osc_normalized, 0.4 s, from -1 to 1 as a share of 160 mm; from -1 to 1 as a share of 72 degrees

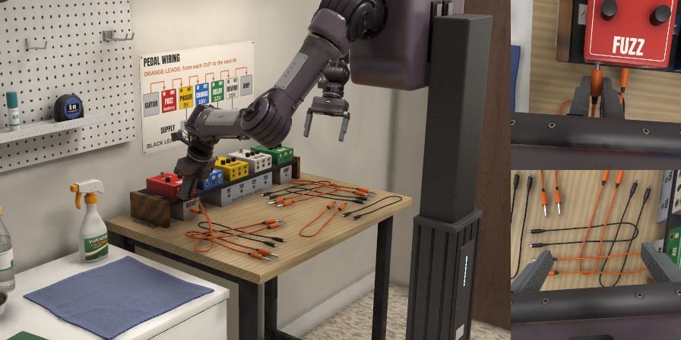R 446 -263 184, -10 46 -88, 98 21 0, 110. L 549 263 96, 39 1 -92, 1 -100 0, 13. Base. Camera -832 1640 741, 61 -74 -28, -77 -64 1

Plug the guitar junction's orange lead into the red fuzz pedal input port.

[0.000, 0.000, 0.000, 0.000, 0.000, 0.000, -1.00, 0.073, -0.001, 0.003, 0.000, 0.000, 0.000, 1.00, 0.000, 0.000, 0.000]
